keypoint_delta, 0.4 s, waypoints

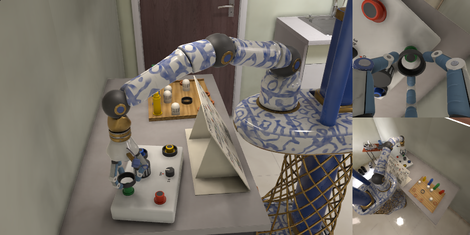R -169 639 726, -1 100 0, -100 -1 -4, 50, tips 0 -33 146, 28 16 146, -29 16 146. Base. Camera 1552, -2 51 86, 100 3 0

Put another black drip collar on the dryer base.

R500523499485501500515501502t500509497i487491495m513493496 B500500500
